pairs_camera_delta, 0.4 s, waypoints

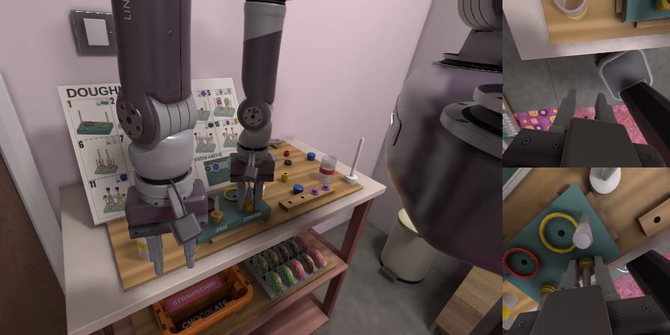R -7 84 617, -7 87 49, 99 -1 16, 27. L -114 136 383, -7 87 49, 95 -9 30, 33. Base. Camera 438, 7 -87 -49

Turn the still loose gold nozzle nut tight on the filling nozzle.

R: position x=-1 y=+1 z=+0 rotation rx=-3.9 ry=+45.2 rz=+25.8 grip=-27 | L: position x=+0 y=+0 z=+0 | base forward=+0 left=+0 turn_left=+0.0
